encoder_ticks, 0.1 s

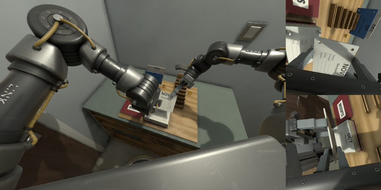R joints 98 58 -104 107 -55 47 102, 430 -242 195, -33 70 -63, 61 -36 -71, 20. L joints 110 -16 -112 116 -56 -40 -84, 432 -151 166, 53 -46 -71, 61 -36 70, 104. Torso joints 801. Base. Camera 125 -14 611, 62 -11 -78, -18 -98 0
3161,2704,864,3262,1425,2579,3208,20,3295,1865,769,3370,1409,1597,1093,104,801,0,0,2048

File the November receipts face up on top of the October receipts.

3205,2661,828,3184,1399,2603,3157,20,3286,1878,778,3349,1423,1665,1061,94,802,0,0,2048
